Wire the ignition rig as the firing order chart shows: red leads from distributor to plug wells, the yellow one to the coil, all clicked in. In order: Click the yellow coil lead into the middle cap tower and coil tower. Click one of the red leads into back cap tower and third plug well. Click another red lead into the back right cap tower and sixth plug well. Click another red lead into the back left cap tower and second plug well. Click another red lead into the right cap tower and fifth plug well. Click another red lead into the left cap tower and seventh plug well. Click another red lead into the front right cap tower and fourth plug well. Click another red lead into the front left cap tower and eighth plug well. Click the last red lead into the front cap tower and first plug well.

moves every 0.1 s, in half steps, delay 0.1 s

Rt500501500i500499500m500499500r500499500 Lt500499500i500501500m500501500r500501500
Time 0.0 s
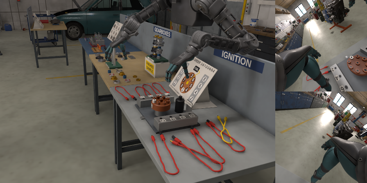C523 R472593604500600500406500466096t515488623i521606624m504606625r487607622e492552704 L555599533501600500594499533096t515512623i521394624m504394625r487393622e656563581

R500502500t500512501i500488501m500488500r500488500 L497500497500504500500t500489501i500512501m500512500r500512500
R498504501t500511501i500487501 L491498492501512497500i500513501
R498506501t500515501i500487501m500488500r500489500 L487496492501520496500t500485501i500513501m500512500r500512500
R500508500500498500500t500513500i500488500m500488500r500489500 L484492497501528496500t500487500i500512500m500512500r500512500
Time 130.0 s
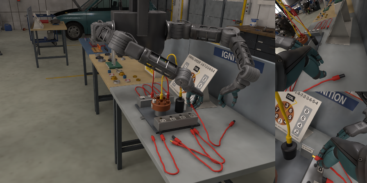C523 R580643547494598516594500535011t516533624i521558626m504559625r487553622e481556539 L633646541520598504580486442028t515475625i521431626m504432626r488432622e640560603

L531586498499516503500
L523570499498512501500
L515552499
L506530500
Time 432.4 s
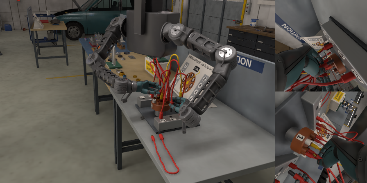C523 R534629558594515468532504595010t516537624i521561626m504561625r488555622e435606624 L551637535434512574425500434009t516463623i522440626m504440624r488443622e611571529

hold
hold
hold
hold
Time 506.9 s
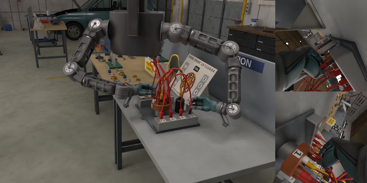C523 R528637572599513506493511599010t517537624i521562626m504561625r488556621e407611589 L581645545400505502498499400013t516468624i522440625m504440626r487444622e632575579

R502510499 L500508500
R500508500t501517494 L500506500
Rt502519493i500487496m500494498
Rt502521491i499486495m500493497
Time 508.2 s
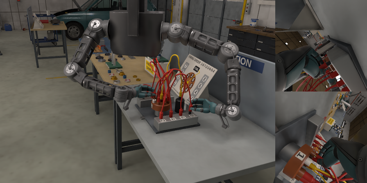C523 R528639572599510506493509599009t516538624i521562626m503561625r488556621e408613590 L581648545400506502498499400012t514467624i520439626m504440626r487445622e631578578

R493522498r500499500 L499528503t505465484r501502500
R494522500t505533483m501488495 L499524503
R494520500 L499522503
R493516498499500503500 L498516501
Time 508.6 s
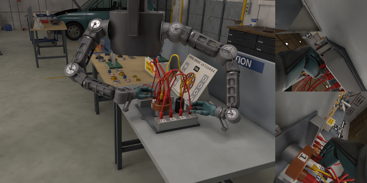C523 R527641572599509506493509599009t514538623i518562626m503561626r488555622e408613590 L581652545400505502498499400012t514467624i520439626m504439626r487445622e629580577

R493518498 L500514500
hold
hold
hold
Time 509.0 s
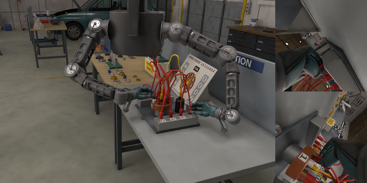C523 R527641572599509507493509599009t513538623i518562626m502562626r488555622e408613590 L581653545400505502498499400012t513466624i520439626m504439626r488445623e629581577

R496510499 L499506503
R496504501 L498502501
R498498501 L498498501
R499492503 L498494501
hold
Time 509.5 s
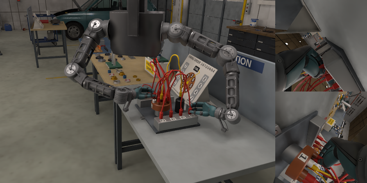C523 R527640572599510506493509599009t514538623i518562626m503562626r488555622e408613590 L581652545400506502498499400012t515467624i521439626m504439626r488445622e630580578

hold
hold
Rt504530485i501479491m501489495 Lt504468486i499521492m500513495r500501499
R498496501t502514494i501489496m501496498r500506500 L500498500t502483494i500510496m500505497r499495500
Rt500495500i501502499m501504499r500512500 Lt500501499i500497499m500496499r500489500
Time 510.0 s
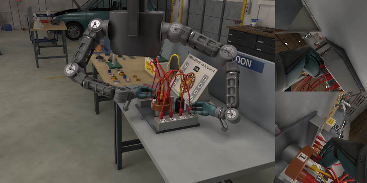C523 R527640572599511506493509599009t516538624i519562626m503561626r488556622e408613590 L581652545400506502498499400013t516467624i521439626m504439626r488444622e630580578

Rt499488501i501506500m501507500 Lt499507500i500492499m500492499r500492499
Rt499487501i502507500m500508500r500509500 Lt499508500i499492499m500492499r500491499
Rt499489501m500505501r500504500 Lt499508501i499494500m499492500r500494500
Rt500496500i501502500m500501500 L501502504t500503500i500498500m499493500
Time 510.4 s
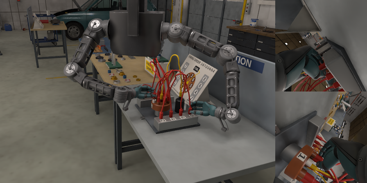C523 R527639572599511506493509599029t515525625i521569626m504569625r488568622e407612590 L581651544400506502498499400027t515475624i521431625m504434624r487433621e630580577

Lr500498500
Rt500501500i500499500 L502502506t500499500i500501500m499493501
R496500501 L504502505
R490500501 L510502505
R481500500 L516500503m500494502
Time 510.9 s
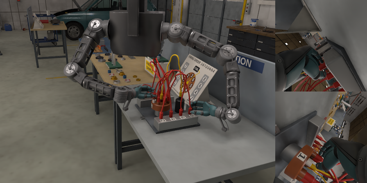C523 R527639572599511506493509599029t515525625i521568626m504568625r488569622e407612590 L581651544400506502498499400028t515475624i521431625m504432624r487431621e630580577

R470498499501502502500 L525498498501498496500
R461494498502506506500 L532494489501496489500
R452490495501512510500 L537488473501492483500m500501500
R442486490501516515500 L539480458503490476500m500504499
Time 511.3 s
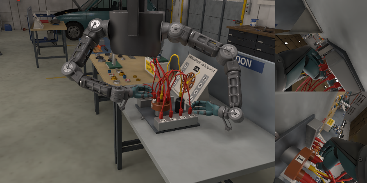C523 R521639571599513503495509600029t515525625i521568626m504568625r488569622e400610592 L587650543401510500500500400030t515475624i521432625m504427626r487431621e631578578

R437482487502518518500 L536470444503486470500
R439476486502520520500 L530462431504486467500m500503499
R447472486502520520500 L523456427503486465500
R453470486502520520500 L514452428503486465500m500501500
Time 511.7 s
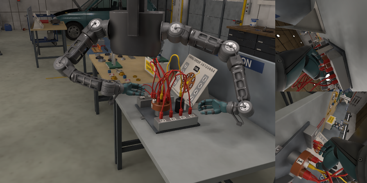C523 R508635568596526490508508599029t515525625i521568626m504568625r488569622e387602597 L594645531405530492509501400028t515475624i521432625m504431625r487431621e632572578

R462468487502520520500 L507448439502486468500
R474470492504518520500 L503452453503486470500
R484474497503516516500 L501458470502488474500
R494478500502512512500 L499466485502490480500
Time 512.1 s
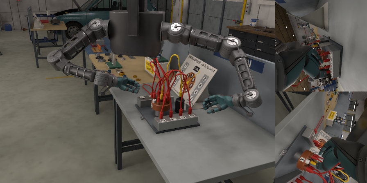C523 R501630566589539479520508598029t515525625i521568626m504568625r488569622e380595598 L595636519416551484519500402028t515475624i521432625m504432625r487431621e634566579

R498484501501508508500 L498476494500494487500
hold
hold
hold
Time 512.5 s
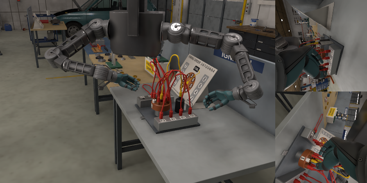C523 R500627565586544474524508597029t515525625i521568626m504568625r488569622e378593598 L595632518420558481522499402028t515475624i521432625m504432625r487431621e635564581

hold
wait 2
L500502500
hold
hold
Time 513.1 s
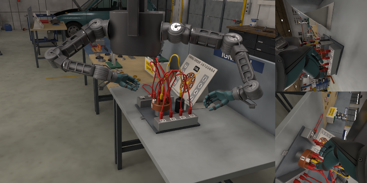C523 R500627566586544475524508597029t515525625i521568626m504568625r488569622e378593598 L595632518420557481522499402028t515475624i521432625m504432625r487431621e635564581

hold
R500498500e497492499 L500498500
R500490500e497484499 L500490500e500488500
R499478498e497474499 L500478500e500476500
R500468500e500466500 L500466500e500464500
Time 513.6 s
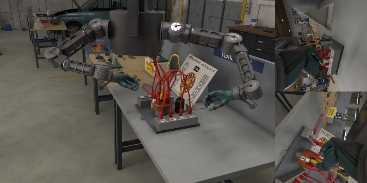C523 R500626566586544475524508597029t515525625i521568626m504568625r488569622e378590598 L595631518420557481522499402028t515475624i521432625m504432625r487431621e635561581

R500458500e498456501 L500456500e500456500
R500448500e498452501 L500448500e501452502
R500442500e497450499 L500442500e501450504
R500446500e498452501 L500448500e501452502
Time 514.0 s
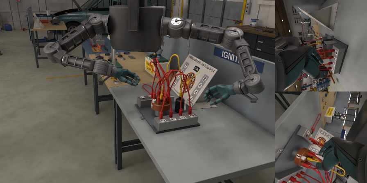C523 R500616565586544474524508597029t515525625i521568626m504568625r488569622e378581598 L595622518420557481522499402028t515475624i521432625m504432625r487431621e635552581

R500454500e498454501 L502454499e500454500
R500456500e500456500 L500456500e500456500
R500458500e500456500 L500458500e500456500
R500456500e500456500 L500456500e500456500
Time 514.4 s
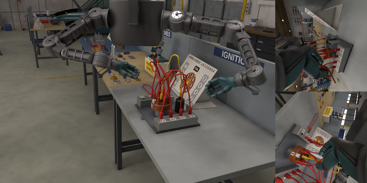C523 R500607566586544475524508597029t515525625i521568626m504568625r488569622e378571598 L595612518420557481522499402028t515475624i521432625m504432625r487431621e635543581

R500456500e500456500 L500456500e500456500
R500456500e500456500 L500456500e500456500
R500456500e500456500 L500456500e500456500
R500458500e500456500 L500456500e500456500
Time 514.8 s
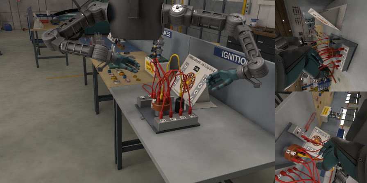C523 R500597565586544475524508597029t515525625i521568626m504568625r488569622e378562598 L595602518420557481522499402028t515475624i521432625m504432625r487431621e635534581

R500456500e500456500 L500456500e500456500
R500454500e498456501 L500454500e500456500
R500456500e498458501 L500458500e500458500
R500462500e501460502 L500462500e499460498
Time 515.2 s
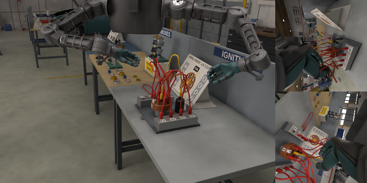C523 R500589566586544475524508597029t515525625i521568626m504568625r488569622e378554597 L595594518420557481522499402028t515475624i521432625m504432625r487431621e635525581

R500460500e501456502 L500460500e499458498
R500456500e501454502 L500456500e499454498
R500460500e501454502 L500460500e499454498
R500472500e501464502 L500470500e499464496
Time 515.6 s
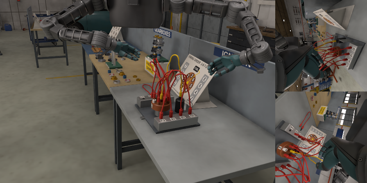C523 R500580565586544475524508597029t515525625i521568626m504568625r488569622e378545598 L595585518420557481522499402028t515475624i521432625m504432625r487431621e635516581

R500484500e500478500 L501484502e499478498
L500494500
hold
hold
